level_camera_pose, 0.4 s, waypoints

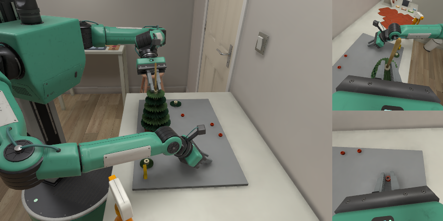R 162 562 547, 71 65 28, 37 0 -93, 16. L -31 366 717, 21 64 -74, -96 0 -28, 16. Base. Camera 591, 1 55 84, 100 -2 0
R540641387571565528537500407016 L492591429521564426404500472016 B500500500

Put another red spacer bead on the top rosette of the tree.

R540636387571565528537500407012 L492591429522564427404500471034
